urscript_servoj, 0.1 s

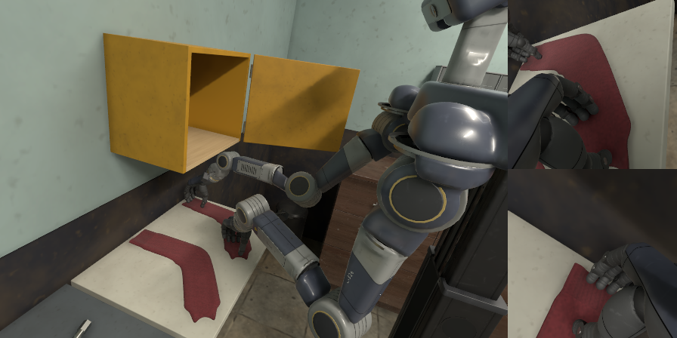R joints -19 48 49 47 -25 -47 -14, 685 -208 856, 2 0 -100, 100 -8 2, 47, tips 14 16 124, 21 77 125, 4 77 125, -12 78 122, -27 80 109. L joints -17 12 -14 89 18 -65 -24, 432 -54 855, 1 -2 -100, -60 80 -2, 46, tips 14 -17 124, 21 -77 125, 4 -77 125, -12 -78 122, -27 -80 109. Torso joints 661. Base. Camera 199 642 1428, 28 -88 -38, -93 -35 14
servoj([-0.3286, 0.8401, 0.8473, 0.8262, -0.4446, -0.8262, -0.2449]) # right
rq_move(131) # right
set_thumb([0.014, 0.016, 0.124]) # right
set_index([0.021, 0.077, 0.125]) # right
set_middle([0.004, 0.077, 0.125]) # right
set_ring([-0.012, 0.078, 0.122]) # right
set_little([-0.027, 0.080, 0.109]) # right
servoj([-0.2954, 0.2164, -0.2486, 1.5500, 0.3097, -1.1403, -0.4164]) # left
rq_move(134) # left
set_thumb([0.014, -0.017, 0.124]) # left
set_index([0.021, -0.077, 0.125]) # left
set_middle([0.004, -0.077, 0.125]) # left
set_ring([-0.012, -0.078, 0.122]) # left
set_little([-0.027, -0.080, 0.109]) # left
set_torso([0.661])
set_base([0.000, 0.000, 0.0000])

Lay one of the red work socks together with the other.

servoj([-0.3274, 0.8368, 0.8479, 0.8181, -0.4434, -0.8146, -0.2436]) # right
rq_move(134) # right
set_thumb([0.015, 0.017, 0.124]) # right
set_index([0.021, 0.078, 0.125]) # right
set_middle([0.004, 0.078, 0.125]) # right
set_ring([-0.012, 0.077, 0.122]) # right
servoj([-0.2944, 0.2153, -0.2480, 1.5391, 0.3132, -1.1337, -0.4211]) # left
set_thumb([0.015, -0.016, 0.124]) # left
set_index([0.021, -0.078, 0.125]) # left
set_middle([0.004, -0.078, 0.125]) # left
set_ring([-0.012, -0.079, 0.122]) # left
set_base([0.000, 0.000, 0.0003])
